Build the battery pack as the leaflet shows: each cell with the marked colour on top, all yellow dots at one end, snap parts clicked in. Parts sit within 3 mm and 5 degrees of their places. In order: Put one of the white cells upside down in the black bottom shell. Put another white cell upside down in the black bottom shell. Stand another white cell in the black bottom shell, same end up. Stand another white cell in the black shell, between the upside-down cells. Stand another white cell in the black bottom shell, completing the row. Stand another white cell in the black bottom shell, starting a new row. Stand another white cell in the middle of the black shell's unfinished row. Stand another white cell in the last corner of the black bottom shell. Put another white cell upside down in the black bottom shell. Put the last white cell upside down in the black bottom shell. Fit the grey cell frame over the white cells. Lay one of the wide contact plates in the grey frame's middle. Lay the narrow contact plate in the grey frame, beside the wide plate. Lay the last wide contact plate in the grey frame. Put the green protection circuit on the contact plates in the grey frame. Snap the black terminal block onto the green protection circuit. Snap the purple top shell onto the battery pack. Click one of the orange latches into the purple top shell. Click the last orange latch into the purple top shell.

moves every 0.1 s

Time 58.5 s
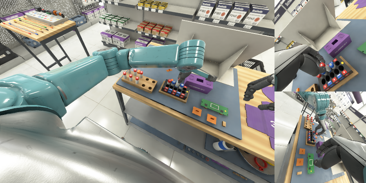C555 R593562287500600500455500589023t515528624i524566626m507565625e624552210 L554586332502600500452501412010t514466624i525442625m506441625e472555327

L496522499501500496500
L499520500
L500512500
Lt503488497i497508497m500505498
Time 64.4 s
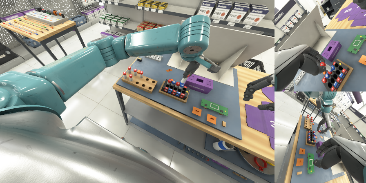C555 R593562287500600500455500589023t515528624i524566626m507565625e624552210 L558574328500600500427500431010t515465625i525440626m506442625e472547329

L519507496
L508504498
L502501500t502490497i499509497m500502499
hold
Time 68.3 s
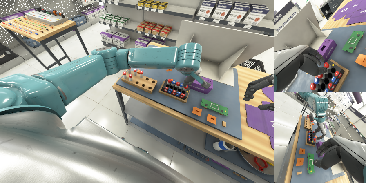C555 R593561287500600500455500589023t515528624i524566626m507565625e624552210 L560587328504600501426504433020t515470625i525435626m506436625e469554328

L460490520499500501500i499493499m500493500
L455497522t500504500
L454500522499501502500e453497507
L454501522e452495504
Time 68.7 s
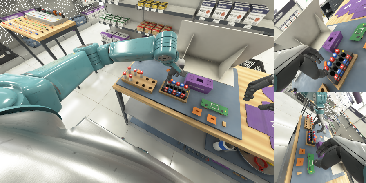C555 R593562287500600500455500589023t515528624i524566626m507565625e624552209 L542585336503600501425502434034t515478624i524428625m506429625e452553332

L454503522i500501500e453496501
L454506522500500501500m501499500e453498497
L455507522e454497494
L455508522499500501500
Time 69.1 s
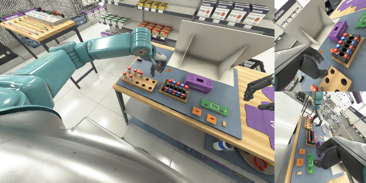C555 R593562287500600500455500589023t515528624i524566626m507565625e624552209 L523587346501600501425502434034t515478624i524429625m507429625e431552331

L456510521499500502500
L460512520
L472515514
L484517508
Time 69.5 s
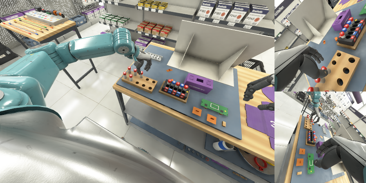C555 R593562287500600500455500589023t515528624i524566626m507565625e624552209 L508591353500600500425500434034t515478624i524429625m507428625e417551327

L494512503
hold
hold
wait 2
L501501500
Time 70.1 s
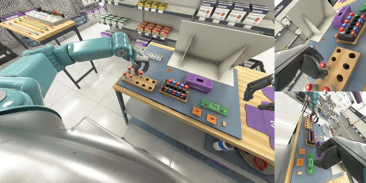C555 R593562287500600500455500589023t515528624i524566626m507565625e624552209 L505595354500600500425500434034t515478624i524429625m507428625e415552326

hold
L501501500
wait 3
Lt500495500i500504500m500505500
hold
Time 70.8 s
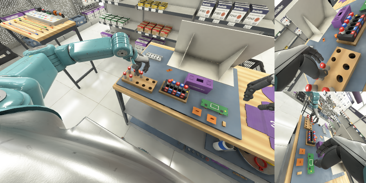C555 R593562287500600500455500589023t515528624i524566626m507565625e624552209 L506595354500600500425500434034t515478624i524429625m507428625e416552326

Lt500495500i500504500m500505500
Lt500495500i500504500m500505500
Lt500496500i500504500m500505500
Lt500496500i500504500m500505500
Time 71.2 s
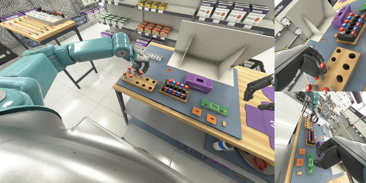C555 R593562287500600500455500589023t515528624i524566626m507565625e624552209 L506595354500600500425500434021t515471624i524435625m507435625e416552326

Lt500496500i500504500m500505500
Lt500496500i500504500m500505500
Lt500495500i500505500m500505500
Lt500501500i500505500m500501500
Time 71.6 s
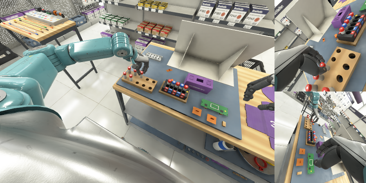C555 R593562287500600500455500589023t515528624i524566626m507565625e624552209 L506595354500600500425500434013t515468625i524439625m507441626e416552326

Lt500496499i499501500m499502499
Lt500490497i499502499m499504498
Lt501485495i499503498m499506497
Lt501489497m500505498
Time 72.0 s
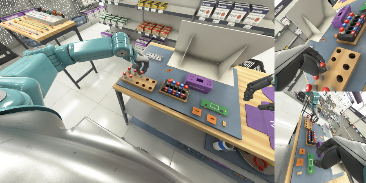C555 R593562287500600500455500589023t515528624i524566626m507565625e624552209 L506595354500600500425500434011t515467624i524440626m506442626e416552326

L500494500i499505498
L500484500m500506498
L505473497t500490497
L512465492
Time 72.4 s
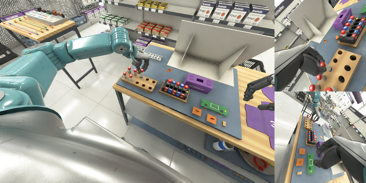C555 R593562287500600500455500589023t515528624i524566626m507565625e624552209 L506591354500600500425500434011t516467624i524440625m506442626e416550327

L524468486t500489497i499506499
L536478479i499506498e536494514
L543487474t500487496i499507498m500506497
L545490473m500507497
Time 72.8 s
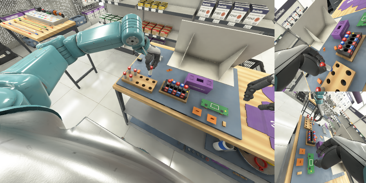C555 R593562287500600500455500589023t515528624i524566626m507565625e624552209 L519579346500600500425500434010t516467624i524440625m506442626e430548332

L544491473t500486496
L543492473
L538494477
L529498483
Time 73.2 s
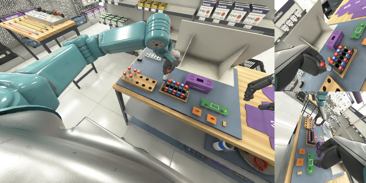C555 R593561287500600500455500589023t515528624i524566626m507565625e624552210 L537576335499600500425499434010t515466624i524440625m507442626e449548334

L517501490
L507501495
hold
hold
hold
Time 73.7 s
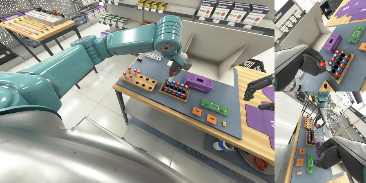C555 R593562287500600500455500589023t515528624i524566626m507565625e624552210 L542576332500600500425500434010t515466625i524440625m507442626e455548333

hold
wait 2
L499502501
L498504501
L499509501
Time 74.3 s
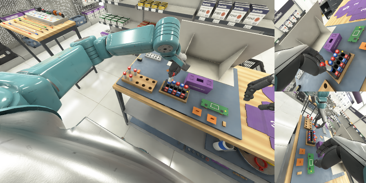C555 R593562287500600500455500589023t515528624i524566626m507565625e624552209 L541577333500600500425500434010t515466625i524440625m507442626e454548333

L500513501e497503499
L500515500
L499513500
L499510500
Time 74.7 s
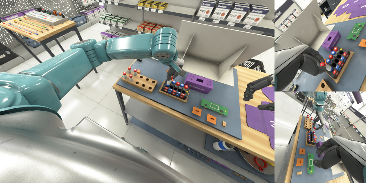C555 R593562287500600500455500589023t515528624i524566626m507565625e624552209 L541583333500600500425500434010t515466625i524440625m507442626e453551333

L500505500
hold
L501502500
L500504500
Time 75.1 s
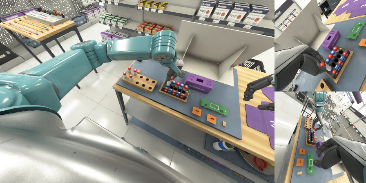C555 R593562287500600500455500589023t515528624i524566626m507565625e624552209 L541585333500600500425500434010t515466625i524440625m507442626e452551332

L500504500
L500502500
hold
hold
L499505499502499499500
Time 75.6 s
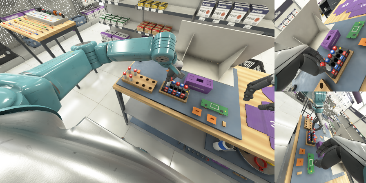C555 R593562287500600500455500589023t515528624i524566626m507565625e624552209 L541585333500600500425500434010t515466625i524440625m507442626e452552332

L499511498
L499513499502500499500
L499511500
L500507500
